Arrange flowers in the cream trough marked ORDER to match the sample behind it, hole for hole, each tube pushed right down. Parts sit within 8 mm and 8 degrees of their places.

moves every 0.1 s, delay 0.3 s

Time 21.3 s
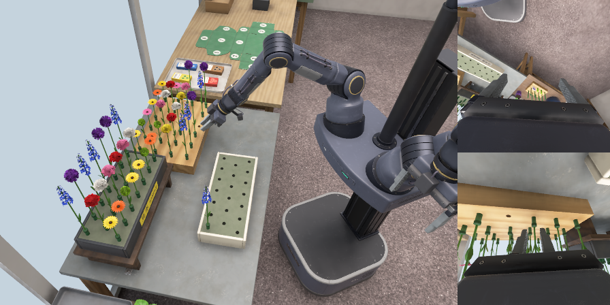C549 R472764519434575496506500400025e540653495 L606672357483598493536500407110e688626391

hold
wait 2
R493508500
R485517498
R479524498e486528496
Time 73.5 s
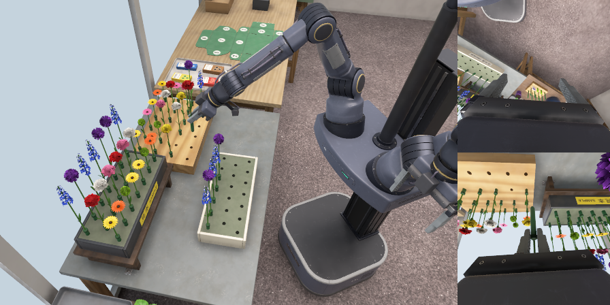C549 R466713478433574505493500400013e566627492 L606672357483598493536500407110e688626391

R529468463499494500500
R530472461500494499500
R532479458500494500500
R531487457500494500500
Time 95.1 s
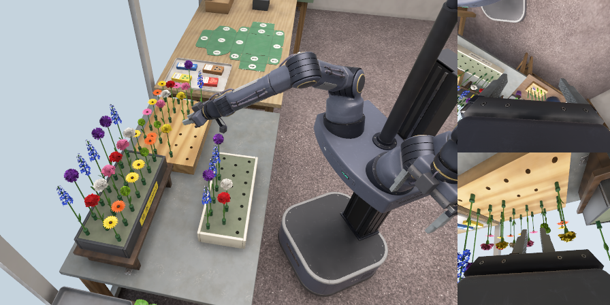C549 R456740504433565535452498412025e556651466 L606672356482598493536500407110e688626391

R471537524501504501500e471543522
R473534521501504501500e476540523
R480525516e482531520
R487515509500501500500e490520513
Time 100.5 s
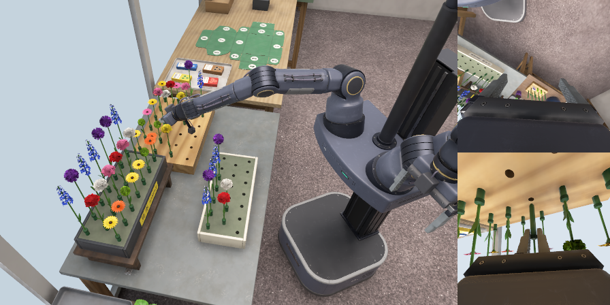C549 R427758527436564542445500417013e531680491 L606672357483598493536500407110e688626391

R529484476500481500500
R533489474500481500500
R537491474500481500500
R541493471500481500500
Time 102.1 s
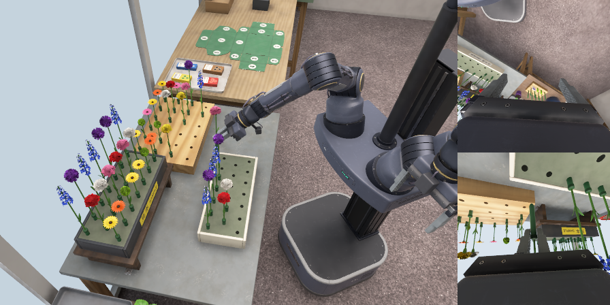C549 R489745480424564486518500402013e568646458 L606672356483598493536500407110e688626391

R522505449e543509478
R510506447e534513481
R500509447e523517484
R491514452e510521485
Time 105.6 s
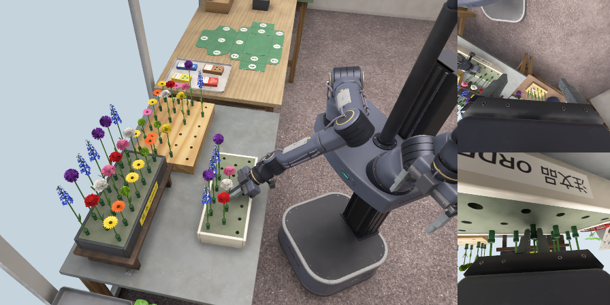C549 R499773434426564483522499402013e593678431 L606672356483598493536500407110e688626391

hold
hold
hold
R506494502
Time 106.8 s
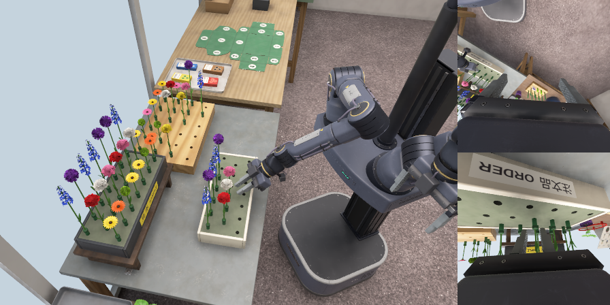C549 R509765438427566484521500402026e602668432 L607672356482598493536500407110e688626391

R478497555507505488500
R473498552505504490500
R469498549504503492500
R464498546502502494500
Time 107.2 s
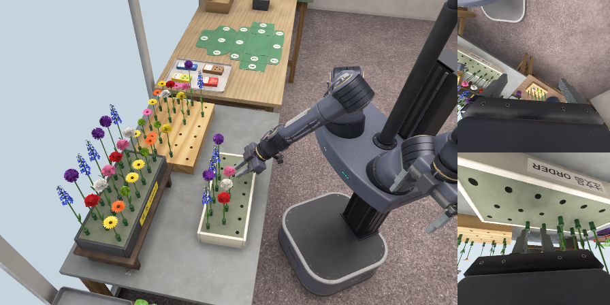C549 R507761457437578497515508401026e585652444 L606672356483598493536500407110e688626391

R461499543501501495500
R457500538499500497500
R454499534
R452499532498499502500
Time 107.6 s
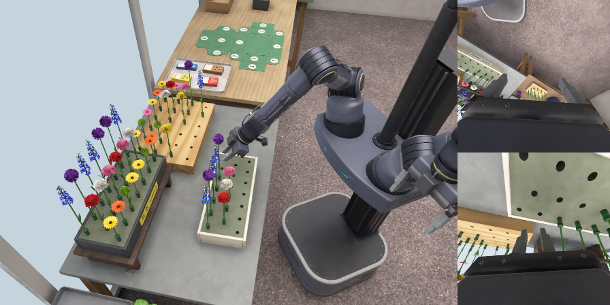C549 R494761477447585504512512401026e563643466 L606672356482598493536500407110e688626391

R451500530497498503500
R451501528495498505500
R448501528494497508500
R449502526494497510500
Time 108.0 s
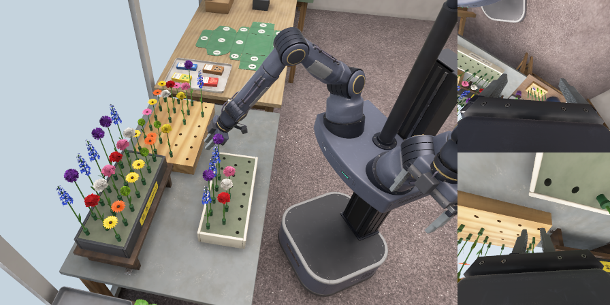C549 R475761491448586503512511401026e547644490 L606672357482598493536500407110e688626391

R449503525494497512500
R451505521493497514500
R455507519493497514500
R467509511495498510500
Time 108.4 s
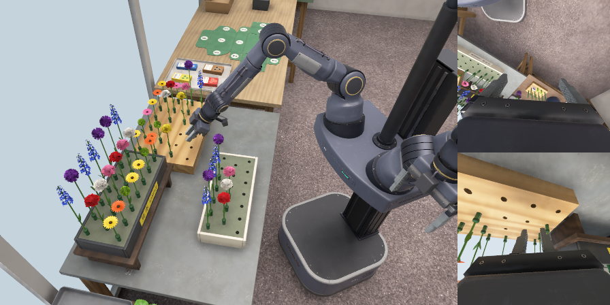C549 R454762503441580495515505401026e538653512 L606672357482598493536500407110e688626391

R481507504497499505500
R492505499
R498502499500500501500
R501500498500500501500
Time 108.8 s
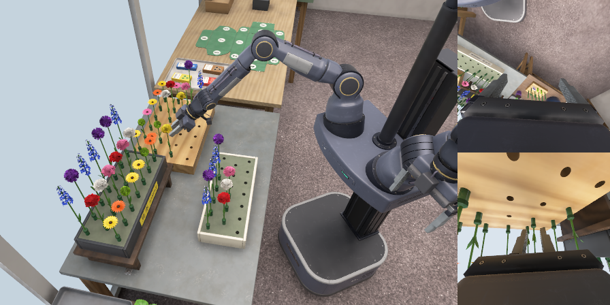C549 R436764511428569487518500402026e533668527 L606672357483598493536500407110e688626391

hold
hold
hold
hold
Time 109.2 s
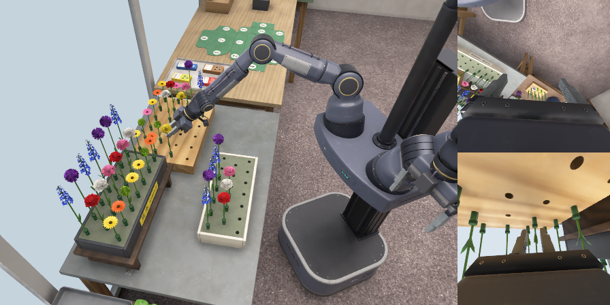C549 R434765511427567486519500402026e532671528 L606672357483598493536500407110e688626391

hold
R501499498
hold
hold
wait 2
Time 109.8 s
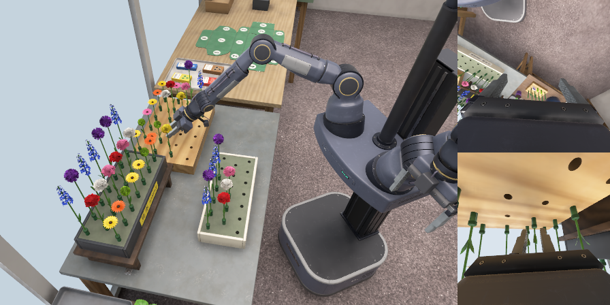C549 R434766511427567486518500402026e532671528 L606672357483598493536500407110e688626391

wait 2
R493506498
R485514497
R480520496
R479519497500500500490
R485514498
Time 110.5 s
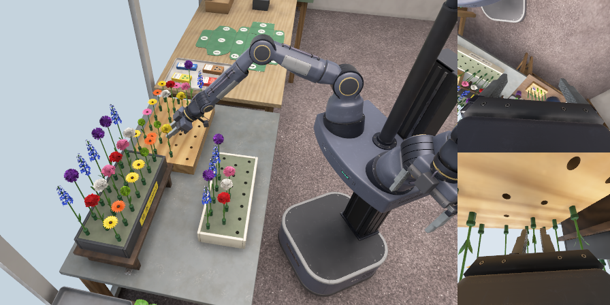C549 R433766510427567486519500402026e531673528 L606672357483598493536500407110e688626391

R492507500
R497501499
hold
hold
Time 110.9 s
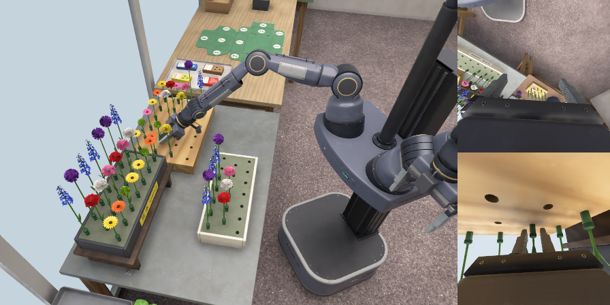C549 R425774509427567486518500402026e529688531 L606672357483598493536500407110e688626391

hold
hold
hold
R501499500500500500497
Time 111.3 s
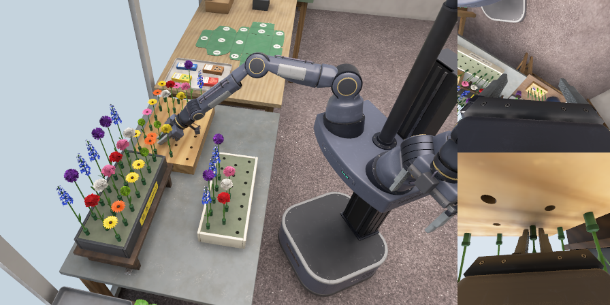C549 R424775508427567486519500402016e529690531 L606672357483598493536500407110e688626391

R501498500
hold
R501499500
hold
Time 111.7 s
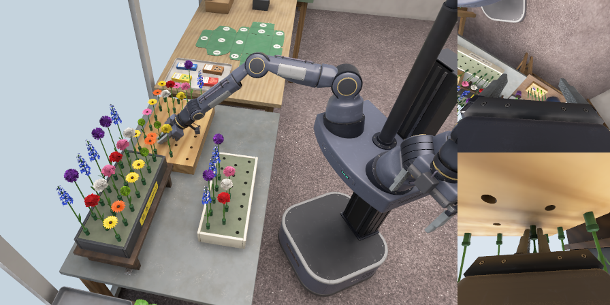C549 R424775508427567486519500402014e529690531 L606672357483598493536500407110e688626391

hold
R501494500e500500504
R501486500
R501476501
R501468500
R501468500
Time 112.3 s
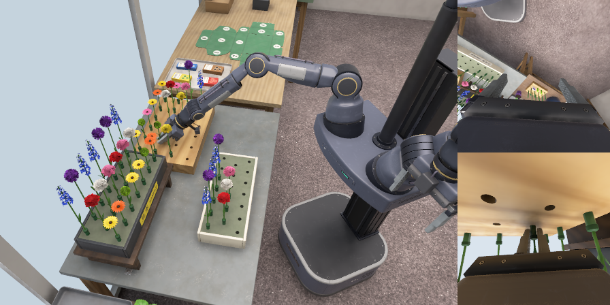C549 R424774508427567486519500402013e529690531 L606672357483598493536500407110e688626391

R501474500
R501484500
hold
hold
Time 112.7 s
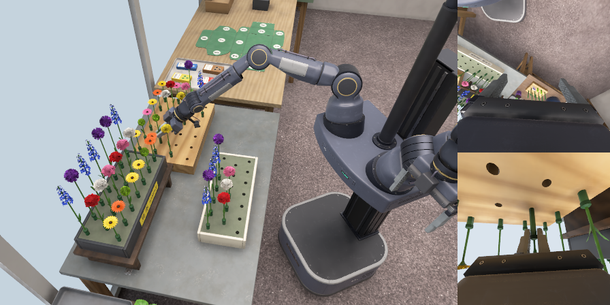C549 R424763509427567486519500402013e531682533 L606672357483598493536500407110e688626391

hold
hold
hold
hold
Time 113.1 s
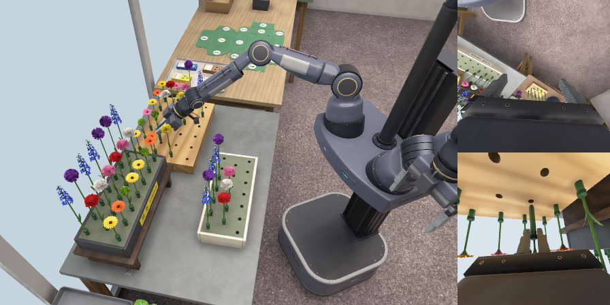C549 R424759508427567486519500402013e531679534 L606672357483598493536500407110e688626391

R501499501
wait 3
R503493500
R507486499500498500500
R520482494500494500500
R534485490500491500500
R545490486500488500500
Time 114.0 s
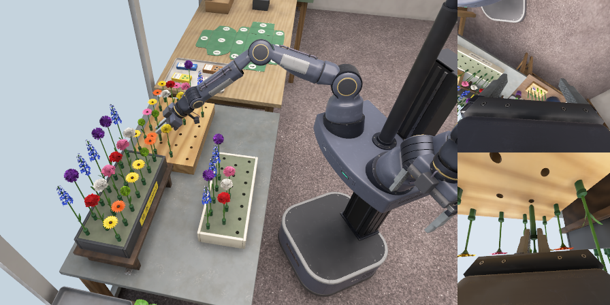C549 R424758509427567486519500402013e532678534 L606672357483598493536500407110e688626391

R551496482500487500500
R555500480500486500500
R555501478500487500500
R554502477500489500500
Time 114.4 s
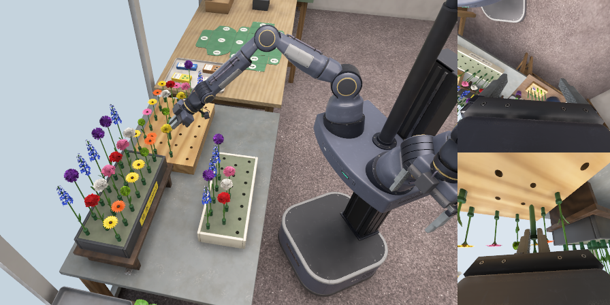C549 R438753504430567476532500405013e537667538 L606672357483598493536500407110e688626391

R552502475500490500500
R552502474499492500500
R552501474499493500500
R551500472500495500500
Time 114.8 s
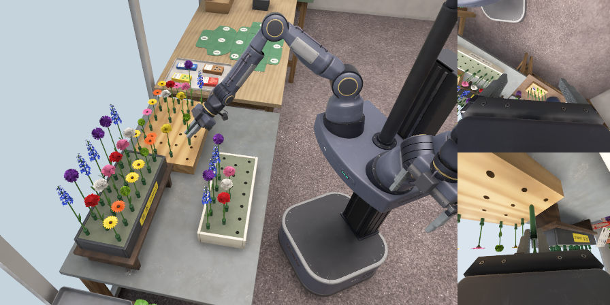C549 R460754495434567465547500412013e542654536 L606672357483598493536500407110e688626391

R548500471500496500500
R547500468500497500500
R545500467
R543499464
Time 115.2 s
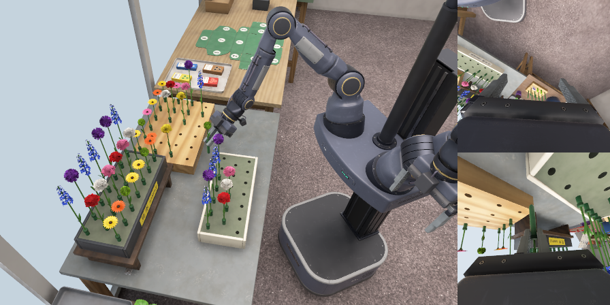C549 R481754484438566459555500416013e545645526 L606672357483598493536500407110e688626391

R541498462
R538497459500501500500
R534497457500502500500
R529497453500503500500e519495446
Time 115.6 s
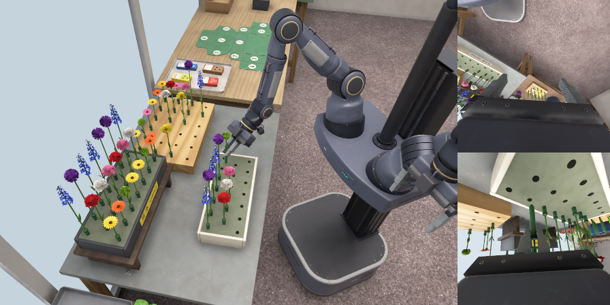C549 R499754470438566458556500417013e547640512 L606672357483598493536500407110e688626391

R524496451500503500500e524496446
R515495448500504500500
R508497447500505500500
R498501451500505500500
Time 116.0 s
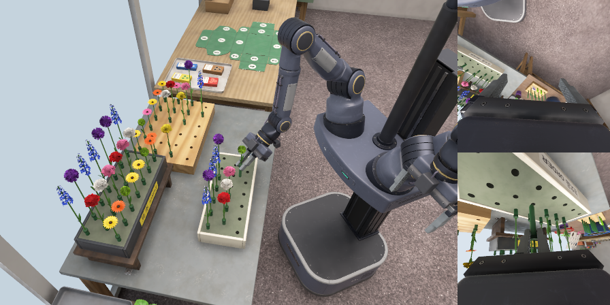C549 R511753451437567460554500416013e553638492 L606672357483598493536500407110e688626391

R493506457500505500500
R493510473
R497511488
R499508498499501500500
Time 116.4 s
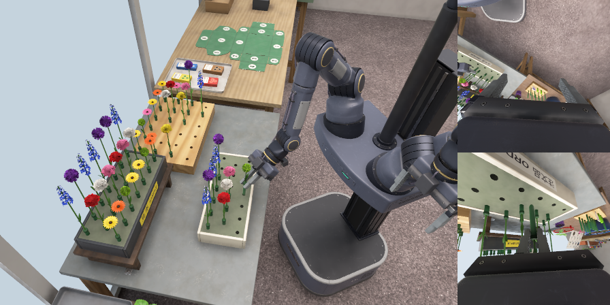C549 R513753430435567464548500412013e563638472 L606672356483598493536500407110e688626391

hold
hold
hold
R500499501
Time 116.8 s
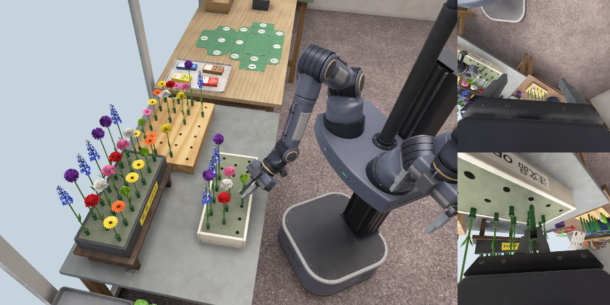C549 R512757424434567466546500411013e565643464 L606672356483598493536500407110e688626391

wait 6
R500499502
hold
hold
hold
R501502502500500499500
R500507502
R500515501500500499500
R500521501
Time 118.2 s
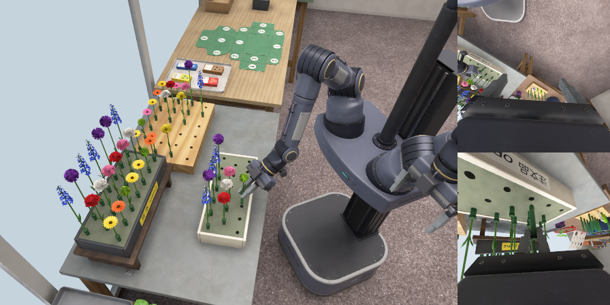C549 R511757425434567466546500411013e565643464 L606672356483598493536500407110e688626391

R501525501
R501526501
R501523501
R500519501
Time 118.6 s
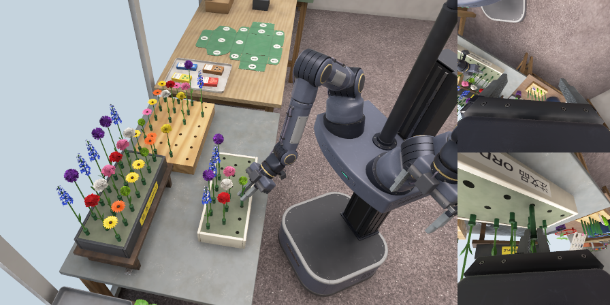C549 R511763425435568466546500411013e562648463 L606672356483598493536500407110e688626391

R500512501
R501507501500500500512
hold
hold
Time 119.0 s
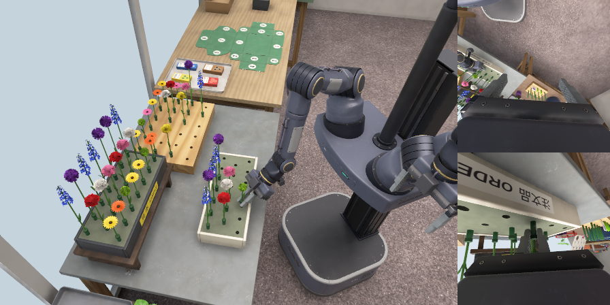C549 R511772425435567466546499411013e557656460 L606672356483598493536500407110e688626391

hold
hold
hold
hold
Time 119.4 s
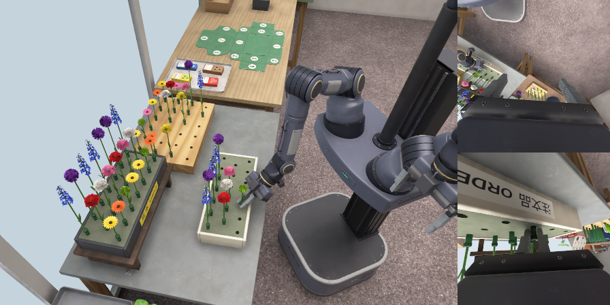C549 R511774425435567466546499411015e557658459 L606672356482598493536500407110e688626391

hold
R505495504
R510489507
R519480511
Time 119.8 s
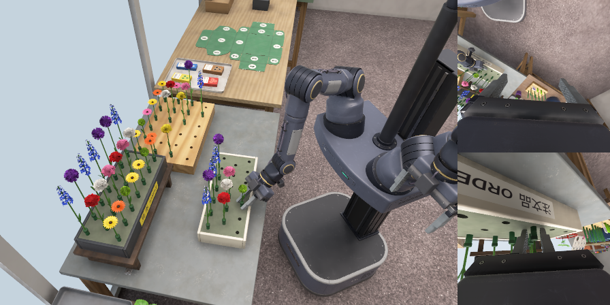C549 R511774425435568466546500411025e557658459 L606672356483598493536500407110e688626391

R524473515
R520475523501500497500
R510480531503500494500
R496488542505501491500
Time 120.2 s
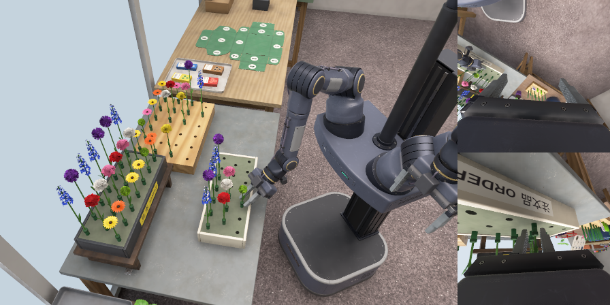C549 R515770427435568466546500411025e559654460 L606672356483598493536500407110e688626391

R487491550506501489500
R482495555506502488500
R482497555505501488500
R481497556504501489500
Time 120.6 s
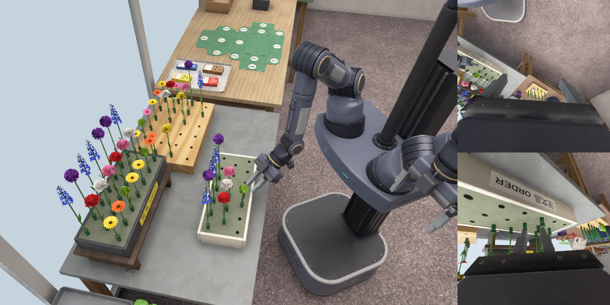C549 R520762438440573468546499411025e561642470 L606672356483598493536500407110e688626391

R481497555504501491500
R482498554503501492500
R482498554503500493500
R481498555502500494500
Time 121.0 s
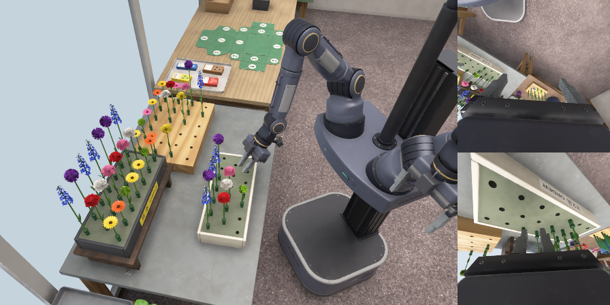C549 R512760461452584475544498410025e555636491 L606672356483598493536500407110e688626391

R481498555502500495500
R482499555501501496500
R483499554501500497500
R483499555
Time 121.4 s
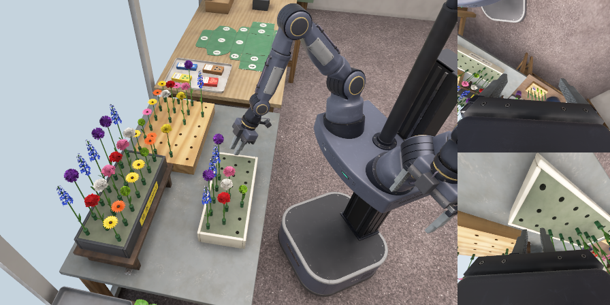C549 R505760483461590479544498410025e553635512 L606672357483598493536500407110e688626391

R483499554
R483499555499501501500
R483499555
R483500556499501503500
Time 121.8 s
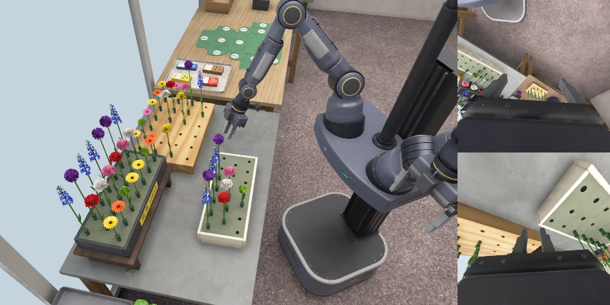C549 R498759505465592480544497410025e553637532 L606672357483598493536500407110e688626391

R483500553499500504500
R482500553498500505500
R481500552498501506500
R479500553498501507500
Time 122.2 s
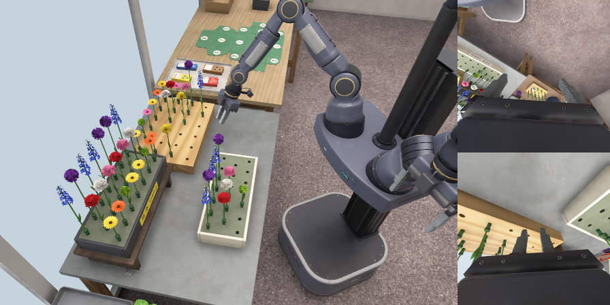C549 R489760530463591479543497410025e559645554 L606672357483598493536500407110e688626391

R477500552497500508500
R475501549496500509500
R473502549496500511500
R471503545496500511500
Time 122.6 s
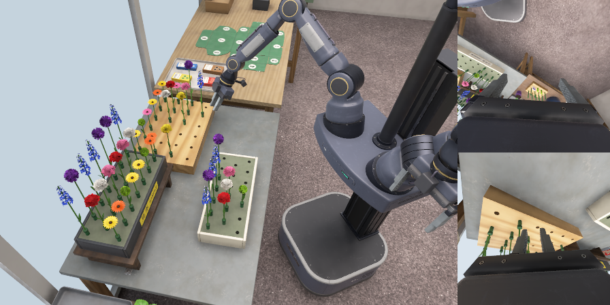C549 R482760549457587477543498410025e562652565 L606672357483598493536500407110e688626391

R472505538497500510500
R477507524498500508500
R484508511499500505500
R492504502
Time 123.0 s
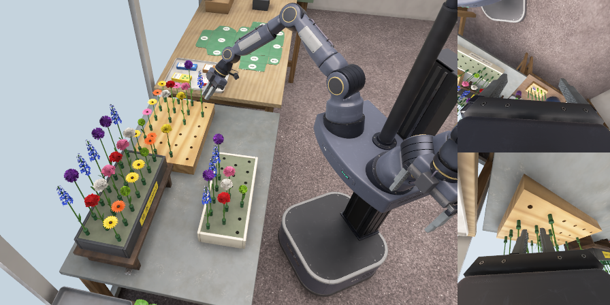C549 R471761569446579473544499410025e566668578 L606672357483598493536500407110e688626391

hold
hold
hold
hold
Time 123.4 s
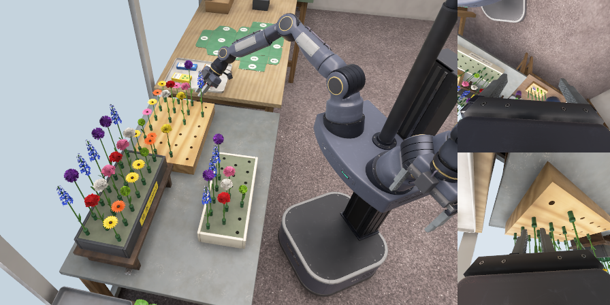C549 R464764576440574471544500410025e565679580 L606672357483598493536500407110e688626391

hold
R501498498
hold
hold
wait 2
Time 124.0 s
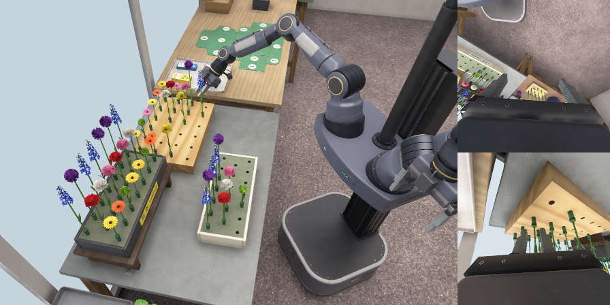C549 R464763576440574471544500410025e565679580 L606672357483598493536500407110e688626391

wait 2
R494508496
R487517493
R482524490
R481523490500500500490
R486517492
